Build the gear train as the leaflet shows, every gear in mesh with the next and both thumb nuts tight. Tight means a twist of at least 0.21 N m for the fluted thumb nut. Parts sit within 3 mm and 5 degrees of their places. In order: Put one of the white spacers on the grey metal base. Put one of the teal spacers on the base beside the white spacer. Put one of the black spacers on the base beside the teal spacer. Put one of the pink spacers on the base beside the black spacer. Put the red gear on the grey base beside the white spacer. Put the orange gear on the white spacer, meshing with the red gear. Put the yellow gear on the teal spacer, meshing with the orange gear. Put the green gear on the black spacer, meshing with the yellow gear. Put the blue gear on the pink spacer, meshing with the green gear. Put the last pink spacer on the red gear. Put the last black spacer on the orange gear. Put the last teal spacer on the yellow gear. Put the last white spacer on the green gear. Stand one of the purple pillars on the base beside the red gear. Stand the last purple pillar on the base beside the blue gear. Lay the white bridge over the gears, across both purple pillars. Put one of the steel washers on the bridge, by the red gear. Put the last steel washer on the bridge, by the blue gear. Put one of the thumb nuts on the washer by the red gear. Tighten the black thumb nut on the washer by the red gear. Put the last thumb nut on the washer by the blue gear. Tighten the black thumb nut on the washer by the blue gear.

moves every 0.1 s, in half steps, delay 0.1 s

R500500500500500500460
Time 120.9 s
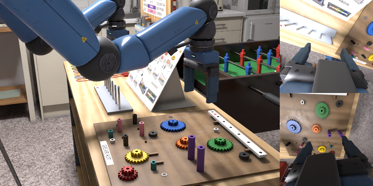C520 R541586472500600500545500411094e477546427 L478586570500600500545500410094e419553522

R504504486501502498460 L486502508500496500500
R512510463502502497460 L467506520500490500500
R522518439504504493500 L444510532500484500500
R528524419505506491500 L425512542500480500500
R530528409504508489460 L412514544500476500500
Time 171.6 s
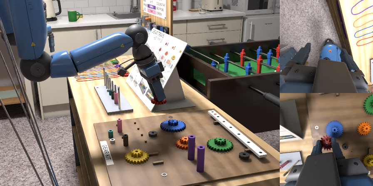C520 R515606529532594511533499405033e423567495 L373599689500600500595500468094e365563613

R457486598
R451488596
R449488595
R445488594
R443488593502498501500
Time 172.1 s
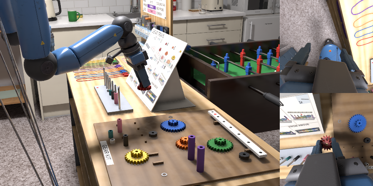C520 R503602556533594511533499406033e425567497 L373599689500600500595500468094e365563613

R442488591
R440490590
R439494589
R440494590
R440494590
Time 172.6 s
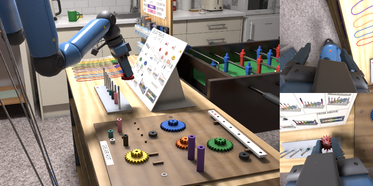C520 R486600581533594511534499406033e429567506 L373599689500600500595500468094e365563613

R440494590
R442494591
R445494591
R448494594
R451494593
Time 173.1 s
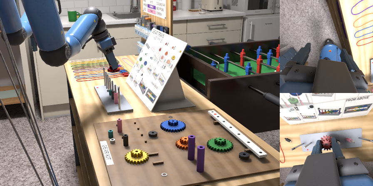C520 R469598608533594511534499406033e430561526 L373599689500600500595500468094e365563613

R459498582
R469504567
R479512547502498501500
R489518527
R496514512
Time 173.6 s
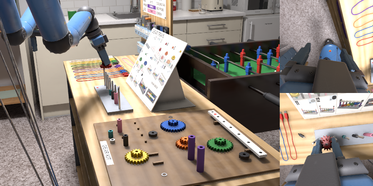C520 R461600624532594511534500406033e430556539 L372599689501600500595500468094e365563613

hold
hold
hold
R500514500
R500528500
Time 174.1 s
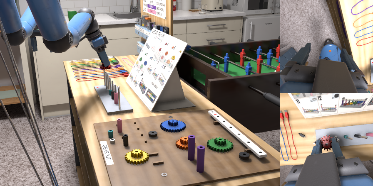C520 R461602625532594512534500406033e430555540 L372599689501600500595500468094e365563613

R500530500
R500530500
R500544500
R500560500
R500568500
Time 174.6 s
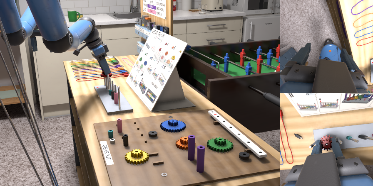C520 R461613625532594511534500406033e430556540 L372599689501600500595500468094e365563613

R500566500
R501550498
R500530500
R501514498
hold
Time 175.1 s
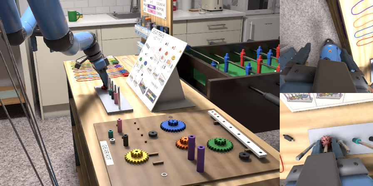C520 R461626625532594512534500406033e430555541 L372599689501600500595499468094e365563613

hold
R500502500500500500514
R500502500500500500508
hold
hold
R500484500
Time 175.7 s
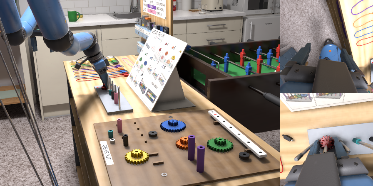C520 R461627625532594512534500406047e430555541 L373599689501600500595500468094e365563613

R500458500
R500432500
R500408500
R501408496
R505428491
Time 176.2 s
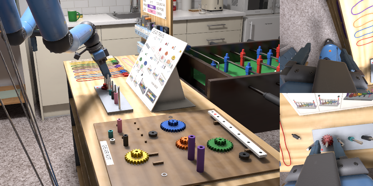C520 R461613625532594512535501406041e430556539 L372599689501600500595499468094e365563613

R512452479498500499504
R521472463
R533486442
R542496419500498500500
R548500406
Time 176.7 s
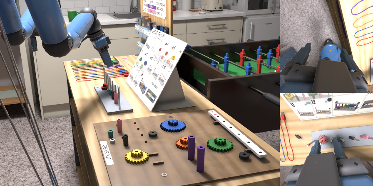C520 R466600615532594512535500406043e431561529 L372599689501600500595499468094e365563613

R552500401500498500500
R554500400
R553502402498498499500
R552502401
R552502401498498499500
